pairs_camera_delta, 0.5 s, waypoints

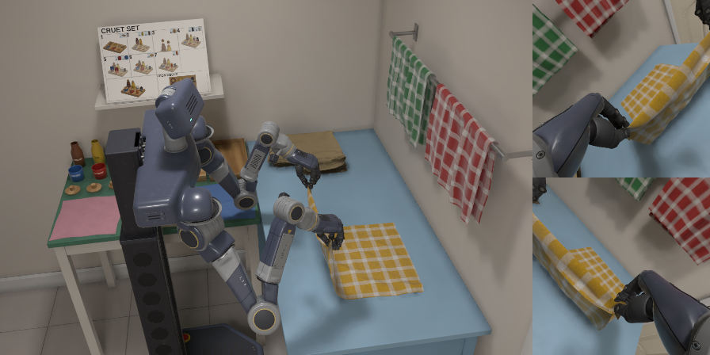R 194 197 1669, 18 77 61, 89 -40 24, 0, tips 14 42 125, 21 53 126, 4 53 125, -13 47 122, -28 48 110. L 154 24 1921, 19 83 53, -97 6 25, 0, tips 16 -37 125, 22 -50 126, 6 -48 124, -13 -47 122, -28 -49 109. Base. Camera 2117, -4 -82 -57

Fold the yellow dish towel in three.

R: position x=-52 y=+54 z=+28 rotation rx=-3.7 ry=-5.6 rz=+5.3 thumb thumb_x=+6 thumb_y=+39 thumb_z=-22 index index_x=-3 index_y=-23 index_z=-11 middle middle_x=+1 middle_y=-10 middle_z=-6 ring ring_x=+0 ring_y=+0 ring_z=+0 little little_x=+0 little_y=+0 little_z=+0 | L: position x=-52 y=+54 z=+29 rotation rx=+1.7 ry=-3.1 rz=+7.4 thumb thumb_x=+4 thumb_y=-39 thumb_z=-21 index index_x=-3 index_y=+22 index_z=-10 middle middle_x=-1 middle_y=+8 middle_z=-4 ring ring_x=+0 ring_y=-1 ring_z=+0 little little_x=+0 little_y=+0 little_z=+0 | base forward=+0 left=+0 turn_left=+0.0
